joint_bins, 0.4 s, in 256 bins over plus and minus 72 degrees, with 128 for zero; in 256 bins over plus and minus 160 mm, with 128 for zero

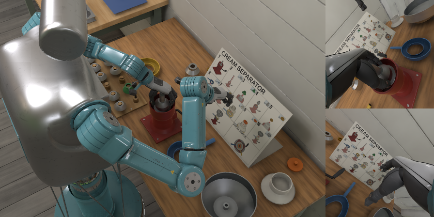R joints 45 36 -32 125 32 -103 45, 480 -207 290, 0 0 -100, 100 0 0, 96, tips 15 -12 123, 21 106 124, 4 106 125. L joints 41 23 -66 119 17 -81 45, 390 1 157, 0 -2 -100, -86 51 -1, 53, tips 16 -11 125, 21 -79 126, 4 -80 126. Torso joints 342. Base. Camera -68 -804 1333, 30 53 -80, 86 -51 -1

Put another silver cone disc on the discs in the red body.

128 128 128 128 128 128 128 255 128 128 128 128 128 128 128 128 128 137 129 134 138 140 115 128 164 128 131 128 128 123 128 128 123 128 128 128 128 128
